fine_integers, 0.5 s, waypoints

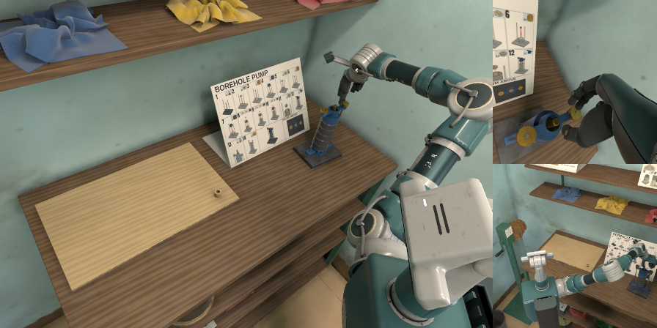R 112 -741 265, 0 0 -100, -11 -99 0, 33, tips 15 23 124, 24 71 126, 6 71 125, -10 40 65, -22 39 59. Base. Camera 340 260 886, 4 -69 -72, -98 -18 12
11219,-74100,26506,-31356,1714,69,3326,1481,2251,12427,2390,7070,12550,622,7083,12541,-957,3954,6531,-2156,3900,5932,0,0,0

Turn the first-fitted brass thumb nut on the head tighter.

15104,-70315,26174,-30460,-7784,33,3334,1448,2239,12420,2456,7011,12480,669,7092,12538,-955,4052,6568,-2141,3901,5938,-1,-2,3
